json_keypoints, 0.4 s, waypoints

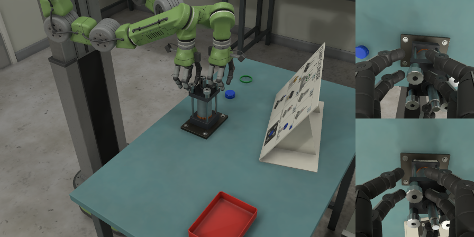R 519 -37 186, 0 -1 -100, -5 100 -1, 27, tips 18 -22 146, 18 22 147, -18 23 146, -18 -22 147. L 618 29 186, 0 0 -100, 5 -100 0, 28, tips 19 22 146, 18 -22 147, -18 -23 147, -18 22 147. Base. Camera 1219 -993 935, -49 62 -61, 81 59 -5
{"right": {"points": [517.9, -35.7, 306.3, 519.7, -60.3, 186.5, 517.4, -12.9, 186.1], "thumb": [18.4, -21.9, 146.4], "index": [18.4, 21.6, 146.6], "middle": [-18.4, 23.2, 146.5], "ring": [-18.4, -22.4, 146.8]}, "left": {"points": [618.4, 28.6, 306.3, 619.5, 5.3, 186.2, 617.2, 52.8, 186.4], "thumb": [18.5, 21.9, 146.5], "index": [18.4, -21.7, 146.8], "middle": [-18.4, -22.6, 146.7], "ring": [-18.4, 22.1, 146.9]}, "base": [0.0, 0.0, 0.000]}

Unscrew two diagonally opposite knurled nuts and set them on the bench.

{"right": {"points": [518.4, -36.1, 307.1, 518.7, -46.2, 187.1, 519.3, -26.2, 187.1], "thumb": [18.4, -5.2, 141.2], "index": [18.4, -2.1, 137.4], "middle": [-18.4, -0.6, 138.0], "ring": [-18.4, 2.9, 137.5]}, "left": {"points": [618.1, 27.5, 307.1, 617.3, 16.7, 187.2, 618.0, 37.1, 187.1], "thumb": [18.5, 1.3, 138.9], "index": [18.4, 6.9, 134.1], "middle": [-18.4, 6.6, 134.4], "ring": [-18.4, -7.3, 133.8]}, "base": [0.0, -0.1, 0.000]}
